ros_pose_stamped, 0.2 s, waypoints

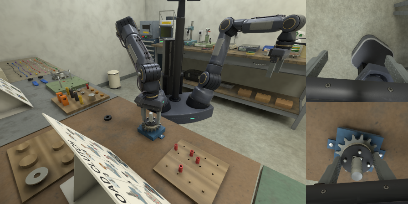R 364 -236 67, 0 0 -100, -54 -84 0, 60. L 272 420 221, 0 0 -100, 48 -88 0, 110. Base. Camera 893 -303 464, -86 13 -49, 15 99 -1
right_pose: {position: {x: 0.3637, y: -0.2359, z: 0.0671}, orientation: {x: 0.960, y: -0.280, z: 0.000, w: 0.001}}
right_gripper: {position: 0.0602}
left_pose: {position: {x: 0.2719, y: 0.4197, z: 0.2213}, orientation: {x: -0.969, y: -0.248, z: -0.002, w: 0.001}}
left_gripper: {position: 0.1100}
base: {forward: 0.0000, left: 0.0000, turn_left: 0.000}

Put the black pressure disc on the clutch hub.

right_pose: {position: {x: 0.3644, y: -0.2357, z: 0.0676}, orientation: {x: 0.960, y: -0.281, z: 0.000, w: 0.000}}
right_gripper: {position: 0.0752}
left_pose: {position: {x: 0.2720, y: 0.4199, z: 0.2212}, orientation: {x: -0.969, y: -0.248, z: -0.002, w: 0.001}}
